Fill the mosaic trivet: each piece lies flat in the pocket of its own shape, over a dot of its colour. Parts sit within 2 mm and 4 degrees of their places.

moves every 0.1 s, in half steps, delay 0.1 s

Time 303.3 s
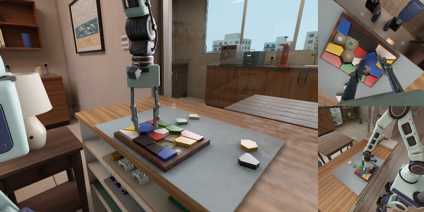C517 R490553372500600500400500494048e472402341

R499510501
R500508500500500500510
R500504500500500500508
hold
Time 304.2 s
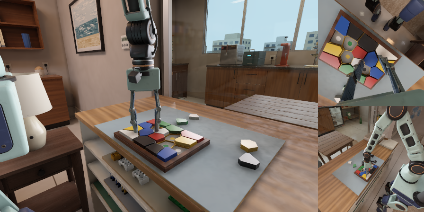C517 R491554373500600500400500498056e473403342

R544484541501544501500
R558490555501558501493
R566496561500564500500
R566498564500566500500
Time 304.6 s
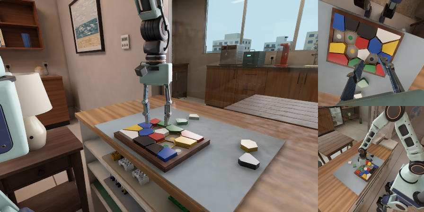C517 R501551382500600500405500532051e474405344

R565500563501566499500
R568500563501568499500
R566500564501566499500
R567500566501568499500
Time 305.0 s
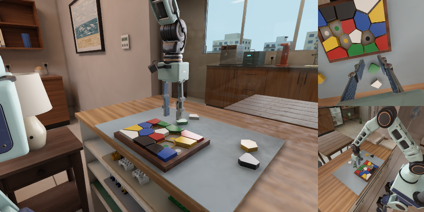C517 R516551396500600500433500574049e476413352

R566502564500568500500
R565504563500566500500
R563506558501562499500
R558506555503558497500
